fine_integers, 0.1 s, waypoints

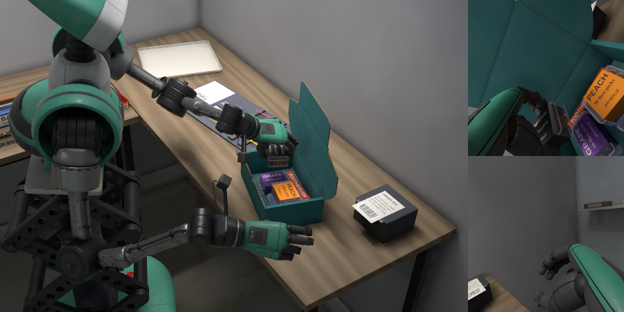R 516 -435 193, 74 35 -58, 63 -66 40, 24, tips 15 27 124, 24 66 125, 6 66 125, -10 41 66, -21 39 59. L 544 -45 123, 19 39 -90, -98 6 -18, 52, tips 13 -13 125, 24 -79 126, 7 -81 125, -10 -43 56, -22 -42 51. Base. Camera 250 -1339 1120, 11 79 -61, 99 -13 0
51621,-43490,19336,24509,12776,14239,2407,1469,2714,12408,2391,6635,12532,601,6607,12522,-968,4058,6607,-2150,3914,5946,54402,-4519,12340,-18959,19345,2139,5219,1281,-1289,12469,2375,-7938,12570,676,-8079,12531,-994,-4295,5567,-2195,-4231,5075,0,0,0

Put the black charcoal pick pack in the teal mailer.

51607,-43353,19425,24512,12825,14260,2337,1460,2709,12493,2409,6657,12558,599,6624,12528,-980,4007,6601,-2067,3906,5947,54452,-5689,12237,-19034,19435,2288,3783,1418,-2880,12270,2303,-7352,12507,608,-7428,12409,-1023,-4235,5580,-2143,-4186,5109,-17,-47,8
